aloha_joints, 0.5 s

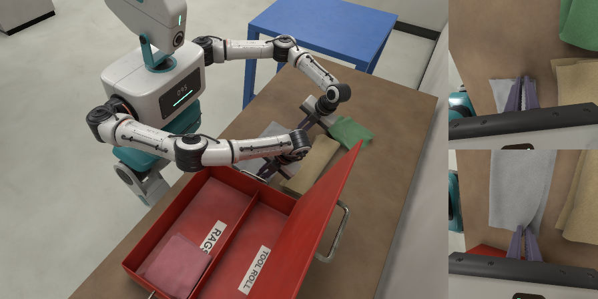R joints 98 -3 -105 49 123 -98 -38, 467 14 24, -37 1 -93, 93 -2 -37, 8. L joints 93 38 -94 68 104 -108 -60, 480 290 21, -37 1 -93, 93 -3 -37, 8. Torso joints 286. Base. Camera 715 -578 904, -37 53 -76, 82 57 1
[1.629, 0.672, -1.637, 1.192, 1.807, -1.893, -1.055, 0.06, 1.712, -0.055, -1.826, 0.850, 2.149, -1.710, -0.666, 0.06, 0.286, 0.000, 0.000, 0.000]

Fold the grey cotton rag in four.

[1.629, 0.671, -1.636, 1.189, 1.806, -1.894, -1.057, 0.07, 1.712, -0.055, -1.826, 0.850, 2.149, -1.710, -0.666, 0.05, 0.286, 0.000, 0.000, 0.000]
